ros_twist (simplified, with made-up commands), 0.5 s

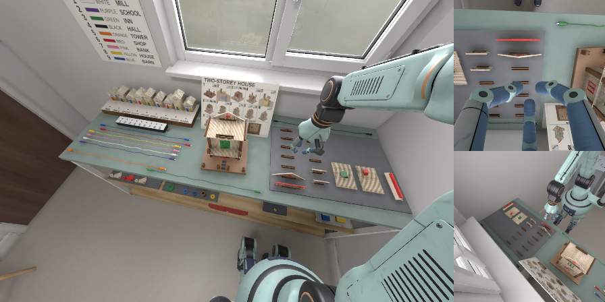R 423 13 989, 1 1 -100, 47 88 1, 22, tips 0 -19 147, 16 9 147, -16 10 146. Base. Camera 42 224 1478, 53 11 -84, 21 -98 0

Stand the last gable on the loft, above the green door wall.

twist: {linear: {x: -0.027, y: -0.062, z: -0.181}, angular: {x: 0.00, y: 0.00, z: 0.00}}
gripper: {position: 0.022}
thumb: {thumb_x: 0.000, thumb_y: 0.000, thumb_z: 0.000}
index: {index_x: 0.000, index_y: 0.000, index_z: 0.000}
middle: {middle_x: 0.000, middle_y: 0.000, middle_z: 0.000}
cmd_vel: {linear: {x: 0.000, y: 0.000}, angular: {z: 0.000}}
